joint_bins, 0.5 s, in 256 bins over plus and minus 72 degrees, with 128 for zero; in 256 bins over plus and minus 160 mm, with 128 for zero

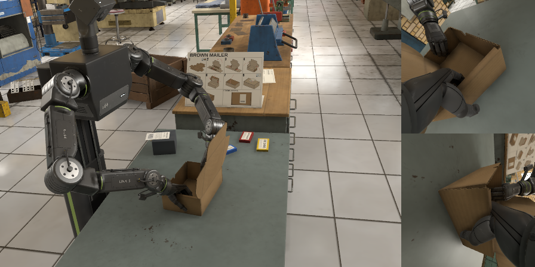R joints 34 46 -79 103 26 -27 -32, 445 -105 24, 60 -7 -80, -3 99 -11, 3, tips 13 29 104, 17 45 105, 5 45 105, -11 44 102, -23 43 91. L joints 48 39 -79 87 80 -55 -54, 443 126 30, 2 19 -98, 8 98 19, 38, tips 13 -15 104, 18 -66 106, 4 -65 105, -10 -64 102, -23 -66 92. Torso joints 830. Base. Camera 1020 -1177 900, -38 82 -43, 92 39 -6

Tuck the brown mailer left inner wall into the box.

128 128 128 128 128 128 128 0 128 128 128 128 128 128 128 128 128 128 128 128 128 128 128 128 128 128 128 128 128 128 124 128 128 128 128 130 127 128 128 127 128 128 128 128 128 128 128 128 128 128
